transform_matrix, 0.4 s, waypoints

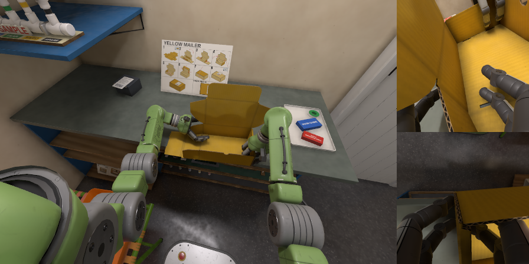R 535 -111 824, -2 13 -99, -9 99 13, 6, tips 19 -17 149, 18 5 139, -18 5 142, -18 -17 149. L 626 103 842, 12 -93 -33, -91 3 -42, 50, tips 18 33 147, 18 -33 147, -18 -33 147, -18 33 146. Base. Head 14 50. Camera 106 20 1461, 62 15 -77, 24 -97 0
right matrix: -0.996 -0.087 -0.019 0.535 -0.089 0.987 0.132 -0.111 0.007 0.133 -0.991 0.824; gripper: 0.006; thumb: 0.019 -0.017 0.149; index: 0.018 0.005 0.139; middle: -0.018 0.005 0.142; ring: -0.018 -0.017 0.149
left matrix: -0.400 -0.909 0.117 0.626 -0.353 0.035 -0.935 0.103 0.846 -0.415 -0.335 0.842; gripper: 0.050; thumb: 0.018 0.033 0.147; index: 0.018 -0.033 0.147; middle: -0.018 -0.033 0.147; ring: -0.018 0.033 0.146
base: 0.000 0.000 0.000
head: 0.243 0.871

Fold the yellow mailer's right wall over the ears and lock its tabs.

right matrix: -0.995 -0.090 -0.040 0.535 -0.099 0.918 0.383 -0.116 0.002 0.385 -0.923 0.824; gripper: 0.000; thumb: 0.019 -0.010 0.147; index: 0.018 -0.009 0.132; middle: -0.018 -0.003 0.138; ring: -0.018 -0.009 0.146
left matrix: -0.410 -0.905 0.111 0.624 -0.351 0.044 -0.935 0.102 0.842 -0.423 -0.336 0.835; gripper: 0.034; index: 0.018 -0.026 0.146; middle: -0.018 -0.032 0.147; ring: -0.018 0.036 0.147
head: 0.241 0.870
